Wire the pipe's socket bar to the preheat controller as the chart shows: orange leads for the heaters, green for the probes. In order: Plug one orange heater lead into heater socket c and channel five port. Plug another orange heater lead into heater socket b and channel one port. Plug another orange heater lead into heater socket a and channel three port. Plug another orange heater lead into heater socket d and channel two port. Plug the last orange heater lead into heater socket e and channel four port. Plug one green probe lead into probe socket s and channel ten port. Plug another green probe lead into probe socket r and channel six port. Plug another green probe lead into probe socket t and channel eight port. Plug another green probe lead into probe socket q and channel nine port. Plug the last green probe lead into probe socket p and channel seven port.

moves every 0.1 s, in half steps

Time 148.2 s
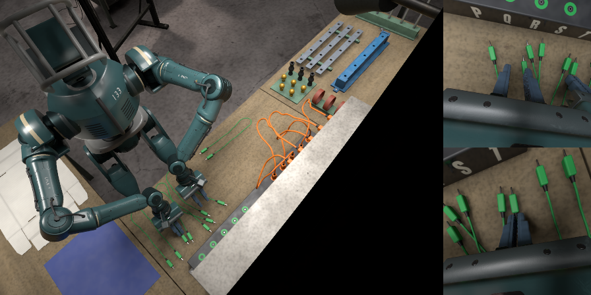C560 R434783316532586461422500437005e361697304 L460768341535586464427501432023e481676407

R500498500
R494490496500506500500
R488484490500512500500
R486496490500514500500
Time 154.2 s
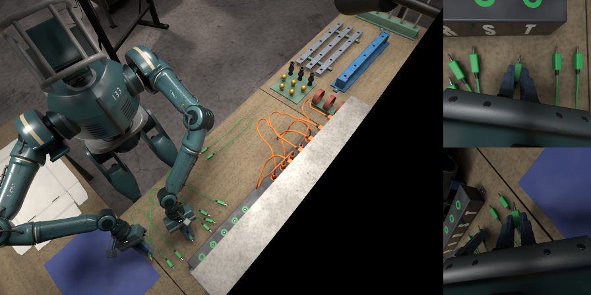C560 R409771296549579463413541472011e317695298 L446779311524587457414498448011e465690388

R526438505494484512500 L514430506490468556500
R540420505493480516500 L520432505490458572500
R546414505491478518500 L522442503492454576500
R554410502489478518500 L524454499493448578500
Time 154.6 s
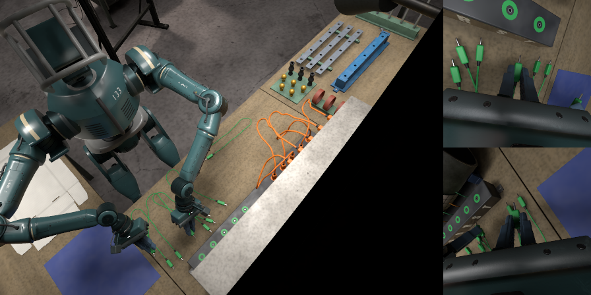C560 R417756297546582466414531459011e323684297 L449766312496588453442460429011e478688402

R558414500489478516500 L526462497498446576500
R564416498491478516500 L528470495500444574500
R568422494491478516500e566444512 L528474491504442572500e519532539
R574424490490480514500 L530478489506438570500
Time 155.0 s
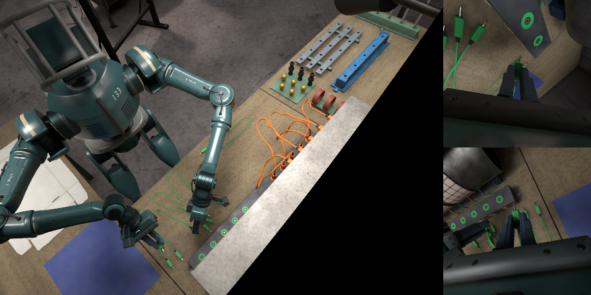C560 R430738296542585467419518443011e336672298 L455759312472578445502443418011e485696412

R578432487490480514500 L531480485506436568500
R583440483490482512500 L531488483506436566500
R585444479492484512500 L531492479506434564500
R583456473492486510500 L531498477506434562500
